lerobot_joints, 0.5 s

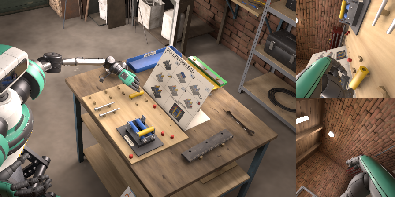R joints 24 35 62 140 80 -83 88, 317 -368 574, 64 76 12, 75 -65 11, 96, tips 15 -12 123, 21 106 124, 4 106 125, -13 107 122, -28 104 102. L joints 4 68 -2 57 133 -45 -122, 489 641 68, 57 27 -78, -63 75 -20, 23, tips 15 -21 124, 15 -73 126, 7 -44 75, -10 -40 66, -22 -39 59. Torso joints 300. Base. Camera 645 -966 1417, -4 75 -66, 99 12 8
{"right_j1.pos": 24.2, "right_j2.pos": 35.5, "right_j3.pos": 62.2, "right_j4.pos": 139.6, "right_j5.pos": 80.3, "right_j6.pos": -83.3, "right_j7.pos": 88.2, "right_grip.pos": 100, "right_thumb_x.pos": 14.9, "right_thumb_y.pos": -12.0, "right_thumb_z.pos": 123.1, "right_index_x.pos": 21.1, "right_index_y.pos": 105.6, "right_index_z.pos": 124.2, "right_middle_x.pos": 3.9, "right_middle_y.pos": 106.3, "right_middle_z.pos": 125.3, "right_ring_x.pos": -12.5, "right_ring_y.pos": 106.7, "right_ring_z.pos": 121.6, "right_little_x.pos": -28.2, "right_little_y.pos": 104.4, "right_little_z.pos": 102.2, "left_j1.pos": 3.8, "left_j2.pos": 68.1, "left_j3.pos": -1.8, "left_j4.pos": 57.3, "left_j5.pos": 133.2, "left_j6.pos": -45.4, "left_j7.pos": -122.3, "left_grip.pos": 24, "left_thumb_x.pos": 14.9, "left_thumb_y.pos": -20.5, "left_thumb_z.pos": 124.5, "left_index_x.pos": 15.4, "left_index_y.pos": -73.0, "left_index_z.pos": 125.9, "left_middle_x.pos": 6.6, "left_middle_y.pos": -43.9, "left_middle_z.pos": 74.6, "left_ring_x.pos": -9.9, "left_ring_y.pos": -40.1, "left_ring_z.pos": 65.7, "left_little_x.pos": -21.5, "left_little_y.pos": -39.3, "left_little_z.pos": 59.3, "t1.pos": 299.9, "forward.pos": 0.0, "left.pos": 0.0, "turn_left.pos": 0.0}

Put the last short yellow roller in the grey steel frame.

{"right_j1.pos": 24.2, "right_j2.pos": 35.5, "right_j3.pos": 62.2, "right_j4.pos": 139.6, "right_j5.pos": 80.3, "right_j6.pos": -83.3, "right_j7.pos": 88.2, "right_grip.pos": 100, "right_thumb_x.pos": 14.9, "right_thumb_y.pos": -12.0, "right_thumb_z.pos": 123.1, "right_index_x.pos": 21.1, "right_index_y.pos": 105.6, "right_index_z.pos": 124.2, "right_middle_x.pos": 3.9, "right_middle_y.pos": 106.3, "right_middle_z.pos": 125.3, "right_ring_x.pos": -12.6, "right_ring_y.pos": 106.7, "right_ring_z.pos": 121.6, "right_little_x.pos": -28.2, "right_little_y.pos": 104.3, "right_little_z.pos": 102.2, "left_j1.pos": 7.2, "left_j2.pos": 64.7, "left_j3.pos": -3.8, "left_j4.pos": 54.7, "left_j5.pos": 131.1, "left_j6.pos": -45.4, "left_j7.pos": -124.2, "left_grip.pos": 24, "left_thumb_x.pos": 15.1, "left_thumb_y.pos": -20.4, "left_thumb_z.pos": 124.4, "left_index_x.pos": 15.4, "left_index_y.pos": -73.1, "left_index_z.pos": 125.8, "left_middle_x.pos": 6.6, "left_middle_y.pos": -43.9, "left_middle_z.pos": 74.6, "left_ring_x.pos": -9.9, "left_ring_y.pos": -40.1, "left_ring_z.pos": 65.5, "left_little_x.pos": -21.3, "left_little_y.pos": -39.3, "left_little_z.pos": 59.4, "t1.pos": 299.9, "forward.pos": -0.1, "left.pos": -0.1, "turn_left.pos": 0.0}
